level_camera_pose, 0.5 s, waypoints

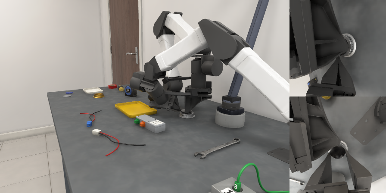R 168 247 802, 3 100 0, 23 -1 97, 44. L 138 254 813, 41 65 64, -33 76 -56, 0. Camera 279, 0 24 97, 100 1 0
R542562450503600500523499597044 L534564453541565564467576444000

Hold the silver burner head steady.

R543563450503600500528499596043 L535564453541565564467576444000
